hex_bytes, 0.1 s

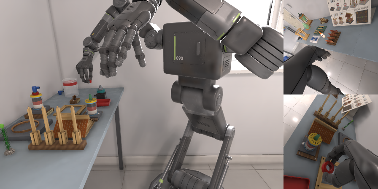R -319 241 1034, 1 100 1, -25 1 -97, 24, tips 15 23 124, 24 62 126, 6 63 125, -10 42 56, -22 42 51. L -39 67 419, 0 100 0, 66 0 75, 96, tips 15 12 123, 21 -106 124, 4 -106 125, -13 -107 122, -28 -104 102. Base. Camera 419, -1 31 95, 100 3 0

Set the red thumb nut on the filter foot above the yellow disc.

84D8EF7E48017FD610E718008008008008008008008008008008008008008008007FF7F9803800800800000800800800800800800800800800800800800800800800800800800
